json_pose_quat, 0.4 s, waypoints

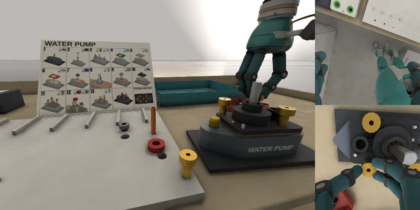R 345 -399 119, -1 -1 -100, 29 96 -1, 14, tips 0 -16 144, 12 15 146, -12 15 146. L 344 275 398, 0 0 -100, 0 -100 0, 126, tips 0 75 145, 12 -74 147, -12 -74 147. Base. Head -29 18. Camera 190 -45 189, 83 -45 -31, -48 -88 0
{"right": {"position": [0.345, -0.399, 0.119], "rotation": [0.006, -0.146, -0.989, 0.004], "gripper": 0.014, "thumb": [0.000, -0.016, 0.144], "index": [0.012, 0.015, 0.146], "middle": [-0.012, 0.015, 0.146]}, "left": {"position": [0.344, 0.275, 0.398], "rotation": [0.000, 1.000, 0.001, 0.000], "gripper": 0.126, "thumb": [0.000, 0.075, 0.145], "index": [0.012, -0.074, 0.147], "middle": [-0.012, -0.074, 0.147]}, "base": [0.000, 0.000, 0.000], "head": [-0.499, 0.319]}

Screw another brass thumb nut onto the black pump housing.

{"right": {"position": [0.345, -0.399, 0.114], "gripper": 0.000, "thumb": [0.000, -0.002, 0.138], "index": [0.012, 0.003, 0.141], "middle": [-0.012, 0.003, 0.141]}, "head": [-0.496, 0.317]}
